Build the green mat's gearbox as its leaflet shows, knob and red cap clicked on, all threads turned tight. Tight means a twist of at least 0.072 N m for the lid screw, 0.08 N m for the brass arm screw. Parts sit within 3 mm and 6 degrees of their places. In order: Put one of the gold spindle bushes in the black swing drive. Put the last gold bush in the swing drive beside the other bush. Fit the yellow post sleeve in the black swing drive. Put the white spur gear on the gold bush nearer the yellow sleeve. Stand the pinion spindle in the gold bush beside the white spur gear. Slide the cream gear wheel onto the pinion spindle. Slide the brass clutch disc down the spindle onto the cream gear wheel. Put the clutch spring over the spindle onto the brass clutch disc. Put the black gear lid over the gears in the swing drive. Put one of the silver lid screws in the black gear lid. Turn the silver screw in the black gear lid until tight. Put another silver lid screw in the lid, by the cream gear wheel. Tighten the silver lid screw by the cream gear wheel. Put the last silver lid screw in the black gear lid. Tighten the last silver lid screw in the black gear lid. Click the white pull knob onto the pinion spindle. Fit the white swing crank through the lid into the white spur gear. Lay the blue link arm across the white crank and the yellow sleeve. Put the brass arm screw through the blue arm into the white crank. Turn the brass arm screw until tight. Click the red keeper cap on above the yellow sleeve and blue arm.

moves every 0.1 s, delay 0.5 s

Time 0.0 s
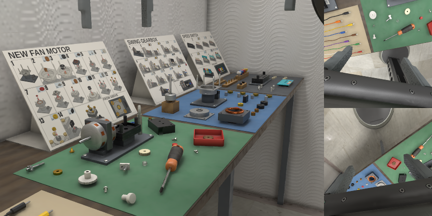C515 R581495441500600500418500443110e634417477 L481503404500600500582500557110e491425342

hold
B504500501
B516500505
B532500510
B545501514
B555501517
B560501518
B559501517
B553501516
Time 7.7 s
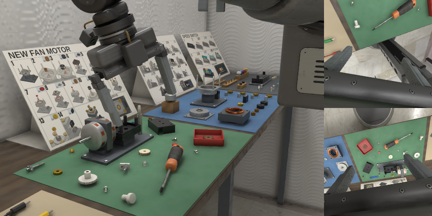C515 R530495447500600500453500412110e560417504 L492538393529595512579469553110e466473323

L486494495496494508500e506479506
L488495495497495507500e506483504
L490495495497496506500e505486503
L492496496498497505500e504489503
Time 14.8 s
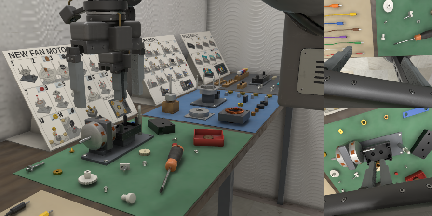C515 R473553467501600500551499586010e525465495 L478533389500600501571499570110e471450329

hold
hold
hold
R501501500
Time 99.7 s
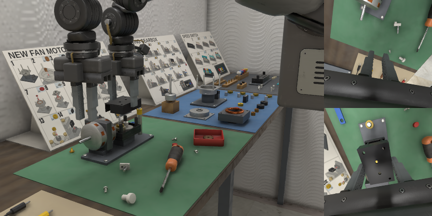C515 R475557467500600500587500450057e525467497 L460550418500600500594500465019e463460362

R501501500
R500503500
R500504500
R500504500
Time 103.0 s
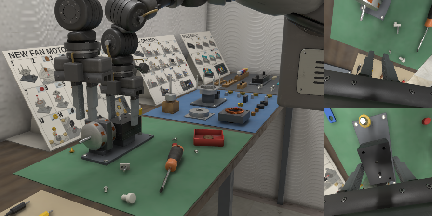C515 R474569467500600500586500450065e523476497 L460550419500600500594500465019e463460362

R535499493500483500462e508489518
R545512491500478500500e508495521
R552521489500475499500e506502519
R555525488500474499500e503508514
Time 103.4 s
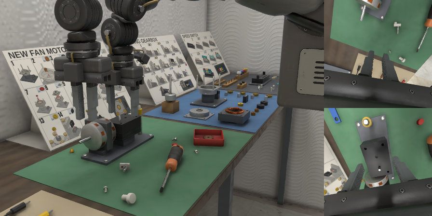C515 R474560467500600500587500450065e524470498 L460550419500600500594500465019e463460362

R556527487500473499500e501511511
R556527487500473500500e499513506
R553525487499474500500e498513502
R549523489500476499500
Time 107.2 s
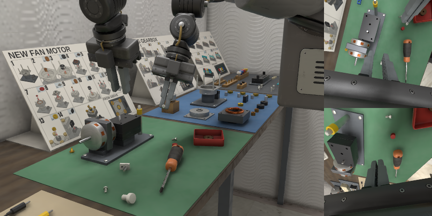C515 R500555464470590467595524479002e547473538 L478539446509590542589511455019e461464357

L501500500501500500500
hold
hold
L501505505
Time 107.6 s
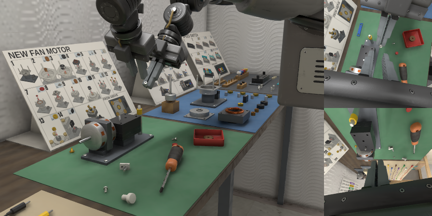C515 R490543468458578454587521455002e557475547 L487533460514579560586520454019e460468359

L501509509
L502512512500499500500
L502511512
L502510509
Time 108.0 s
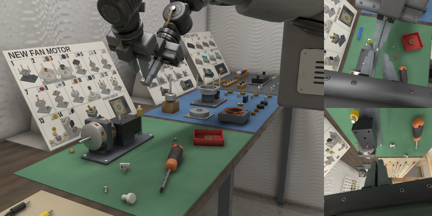C515 R489542468457577453586521454002e557476548 L488533460515577562586521454019e460469359

L501507506
hold
hold
hold
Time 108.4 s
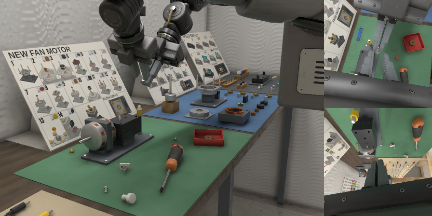C515 R489542468457577453586521454002e557476548 L488535463515577562586521454019e459471362

L501500500500500500481
hold
hold
hold
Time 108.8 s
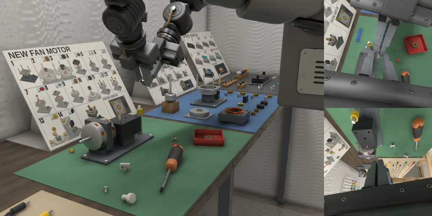C515 R489542468457577453586521454002e557476548 L489538466514577562587521455019e459473365

hold
hold
hold
hold
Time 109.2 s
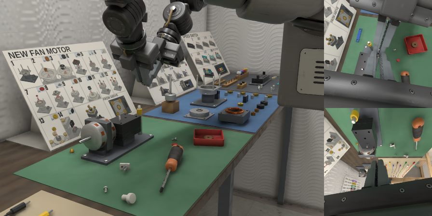C515 R489542468457577453586521454002e557476548 L489538466514577562587521455008e459473365

R500500500500500500511
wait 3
R504496503
R510488508501500499500
R522485515505500495504 L498499499497497498500
R538489520512500489500 L495499498493491495500
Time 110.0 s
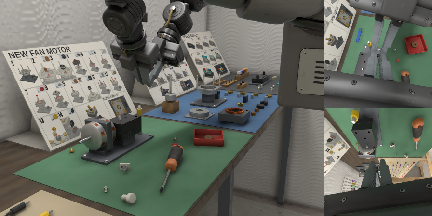C515 R489542468457577453586521454013e557476548 L489538466514577562587521455008e459473365

R553496524519500483500e505453489 L490505501486481490500
R561502526524500479500e498449480 L487516507479471485500
R563504527525500477500e494452475 L485525512475463483500
R562504527525500477500 L484530515474458484500
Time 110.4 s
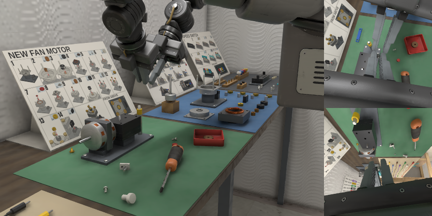C515 R492539470457578454587520454013e559474549 L489539466514577562587521455008e459473365

R551502523521500481500 L484530516474456488500
R538501517516500486500 L484529515475455491500
R523501509509500491500 L485527514476455494500e528507566
R511501504 L485526514478457497500e532510564
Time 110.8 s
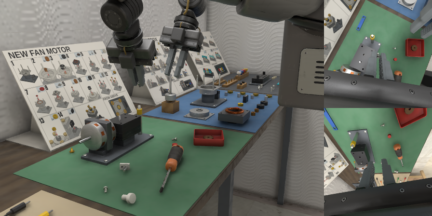C515 R511538478476594474590512458017e562460547 L485542467511586549598500478008e461470372

R503501502502500498500 L488522513481463500500e533509556
R500500501 L491516509487473502500e529505544
L495509504492484502500e520499526
L497503501e509497510
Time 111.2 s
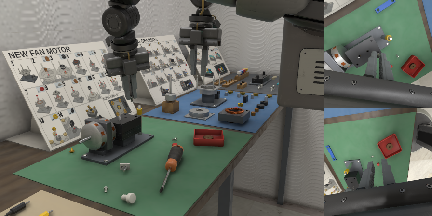C515 R529539486497600498591502459017e559448538 L479553473505597523592486537008e467471395

Le502500502
hold
L499500500500500500500
hold
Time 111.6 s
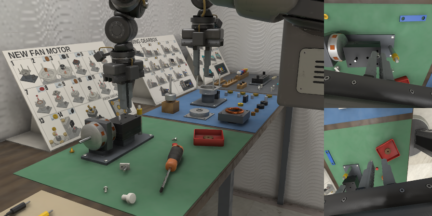C515 R530539487500600500591500459017e558447536 L475561477501600501567499574008e479474416

hold
L500502500
L500504500
L500505500
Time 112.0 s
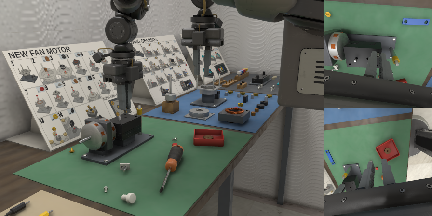C515 R530539486500600500591500459017e557446536 L474561477500600500564500576007e481474419

L500504500
L500503500
L500502500
L500501500
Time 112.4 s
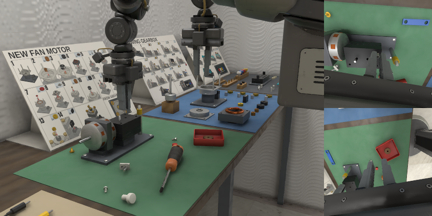C515 R530539486500600500591500459017e557446536 L474561477500600500564500577007e481474419

L500502500
hold
L500502500
hold
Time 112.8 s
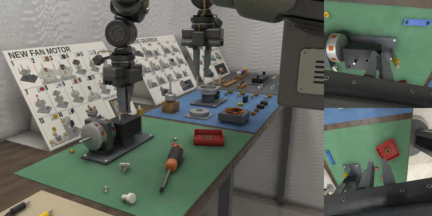C515 R530539486500600500591500459017e557446536 L474563477500600500564500577007e481475419

L500502500
L500502500
L500503500
hold
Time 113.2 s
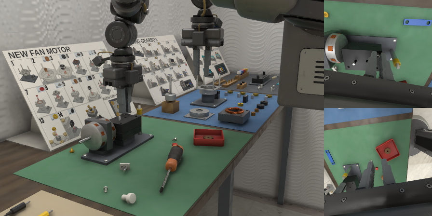C515 R530539486500600500591500459017e557446536 L474564477500600500564500577008e481476419

L500500500
hold
hold
hold
hold
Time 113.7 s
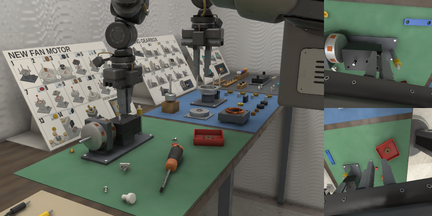C515 R530539486500600500591500459017e557446536 L474564477500600500564500577008e481476419

hold
L500500500500522500500
L500500501500545500500
L500500501500560500500
L500500501500561500500e506484502
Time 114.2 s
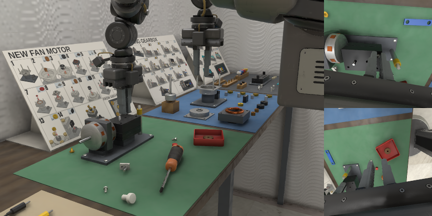C515 R530539486500600500591500459017e557446536 L474564477500600500564500577008e481476419

L500500501500562500500
L500500500500562500500
L500500500500562500500e503492501
L500500500500561500500e501497500
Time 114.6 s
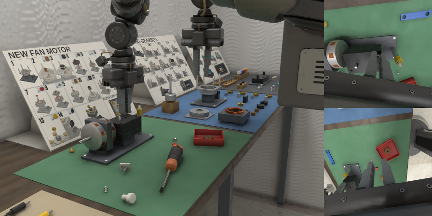C515 R530539486500600500591500459017e557446536 L474564477500600500582500557008e482475420

L500500500500562500500e499501499
L500500500501562500500e499501500
L500500500500562500500e499500499
L500500500500562500500e500500500
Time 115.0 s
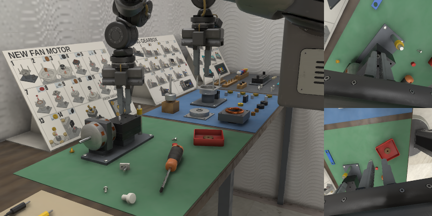C515 R530539486500600500591500459017e557447536 L474564477500600500598500481007e484469421

L500500500500562500500e500500500
L500501500500562499500e500499499
L500501500500562500500e500500500
L500501500500562500500e500500500
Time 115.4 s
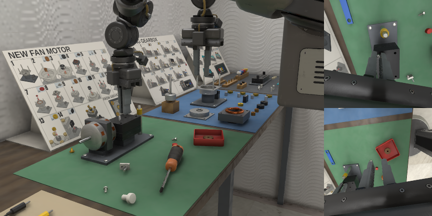C515 R530539486500600500591500459017e557446536 L474564477500600500554500416007e484469421

L500501500500562500500e499500498
L500501500500561499500e499501499
L500501500500562500500e500500500
L500501500500562500500e500500500
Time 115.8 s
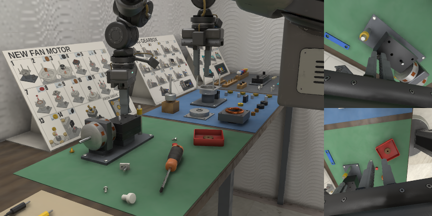C515 R530539486500600500591500459017e557446536 L474564477500600500478500403007e484468421

L500501500500562500500e499500498
L500501500500562499500e499501499
L500501500500562499500e500500500
L500501500500562500500e500500500
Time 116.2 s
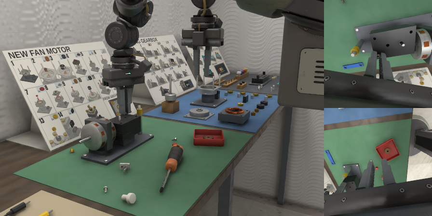C515 R530539486500600500591500459017e557446536 L474564477500600500414500449007e484468421

L500501500500562500500e500500500
L500501500500562500500
L500501500500562500500
L500501500500558500500
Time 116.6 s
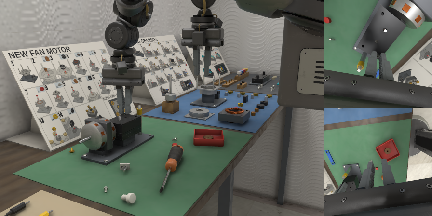C515 R530539486500600500591500459017e557446536 L474564477500600500404500527007e484468421

L500501500500540500500
hold
L500501500500504500500
hold
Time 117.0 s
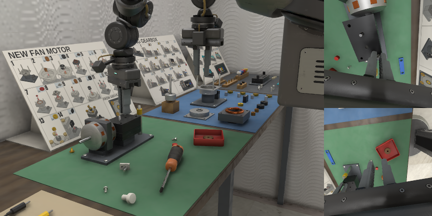C515 R530539486500600500591500459017e557446536 L474564477500600500452500588007e485467421

hold
L500500500500500500500
hold
hold
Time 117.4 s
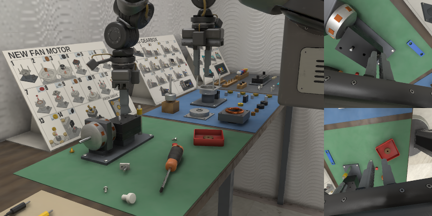C515 R530539486500600500591500459017e557446536 L474564477500600500506500600007e487464422

hold
L500500500500499500510
L500500500500499500507
hold
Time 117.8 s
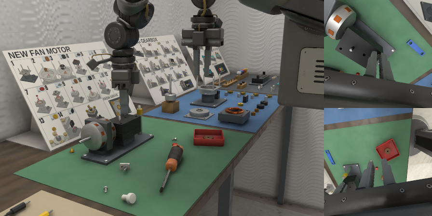C515 R530539486500600500591500459017e557446536 L474564477500600500507500600007e487464422

hold
L500500500500492500500
L500500500500470500500
L500500500500450500500e490518496
L500500500500438500500
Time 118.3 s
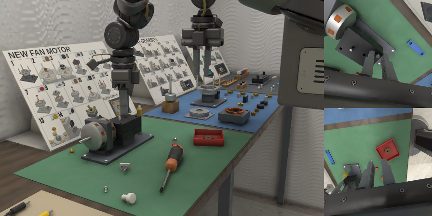C515 R530539486500600500591500459017e557446536 L474564477500600500506500600014e487464422

L499500499500436500500
L500500499500436500500
L500500499500437500500
L501500500500437500500
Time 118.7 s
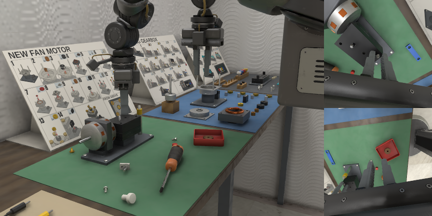C515 R530539486500600500591500459017e557446536 L474564477500600500484500599014e486465422

L500500500500436500500e498509500
L500500500500436500500e499505500
L500499500500436500500e501501502
L501499500500436500500e501501502
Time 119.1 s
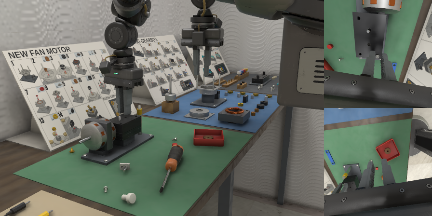C515 R530539486500600500591500459017e557446536 L474564477500600500416500555014e482472420

L500500500500436500500e501499501
L500500500500437500500e501498501
L500500500500437500500
L501499499500436500500e499500499
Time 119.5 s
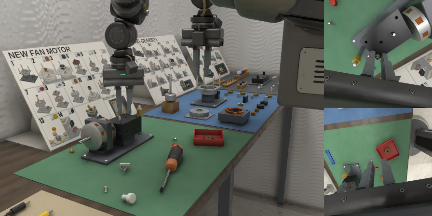C515 R530539486500600500591500459017e557446536 L474564477500600500403500475014e481476419

L500500499500436500500e500499500
L500500499500436500500e501498501
L500500500500436500500e501499501
L500500500500437500500e500501500
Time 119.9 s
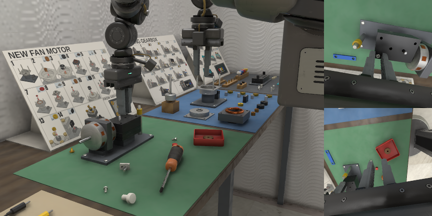C515 R530539486500600500591500459017e557446536 L474564477500600500453500412014e481476419

L500499500500436500500e500500500
L500500500500436500500e500500500
L500500499500436500500e501498501
L500500500500436500500e501499501
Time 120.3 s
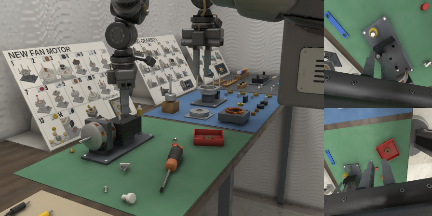C515 R530539486500600500591500459017e557446536 L474564477500600500534500406014e481476419

L501500500500436500500e500501500
L501500500500436500500e499502499
L500500499500444500500
L500500500500466500500
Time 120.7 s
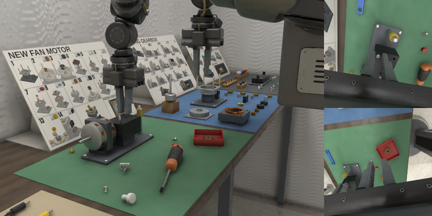C515 R530539486500600500591500459017e557446536 L474564477500600500592500461014e481476419

L500500500500486499500e500500500
hold
L500500500500500500485
L501500500
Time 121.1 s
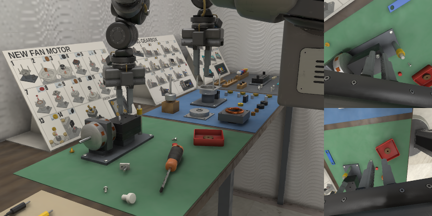C515 R530539486500600500591500459017e557446536 L474564477499600500591501541014e481476419

hold
hold
L500500500500508500500
L500500500500528500500
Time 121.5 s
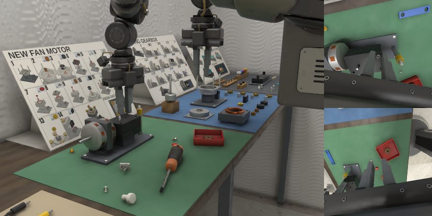C515 R530539486500600500591500459017e557446536 L474564477500600500581500559014e481476419

L500500500500547500500
L500500500500557500500
L500500500500559500500e506484503
L500500500500559500500
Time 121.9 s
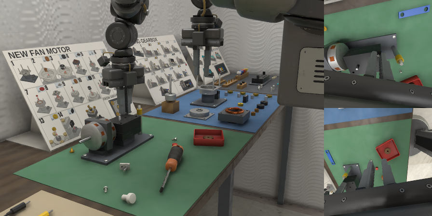C515 R530539486500600500591500459017e557446536 L474564477500600500581500559007e481476419

L500500500500560500500
L500500500500559500500e504492502
L500500500500560500500e502497501
L500500500500559500500e500501500
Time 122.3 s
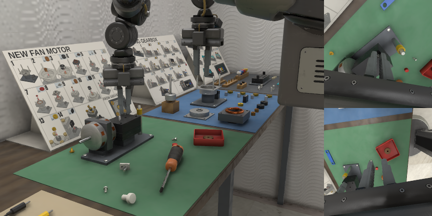C515 R530539486500600500591500459017e557446536 L474564477500600500600500504007e482474420

L500500500500560500500e500501500
L500500500500560500500e500500500
L500500500500560500500e499500498
L500500500500560500500e499500498
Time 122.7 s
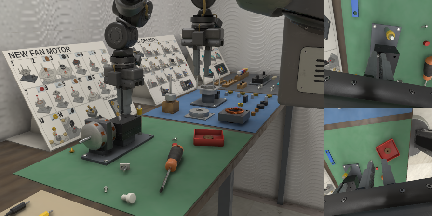C515 R530539486500600500591500459017e557446536 L474564477500600500574500433007e484468421

L500500500500560500500e500499499
L500500500500560500500e500500500
L500500500500560500500e499501499
L500500500500560500500e499501499
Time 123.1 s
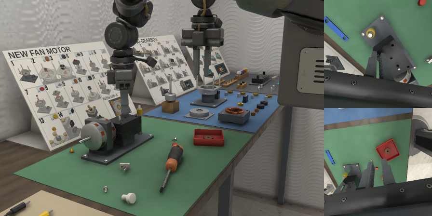C515 R530539486500600500591500459017e557446536 L474564477500600500505500400007e484469421

L500500500500559500500
L500500500500560499500e501498500
L500500500500560499500e499500498
L500500500500559500500e499501499
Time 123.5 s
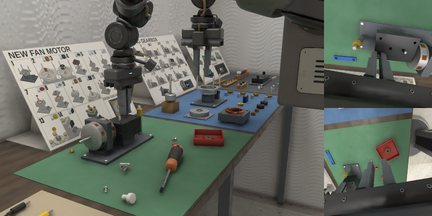C515 R530539486500600500591500459017e557446536 L474564477500600500434500425007e484468421

L500500500501560500500e499499499
L500500500500560500500e499501499
L500500500500560500500e499501499
L500500500500559500500
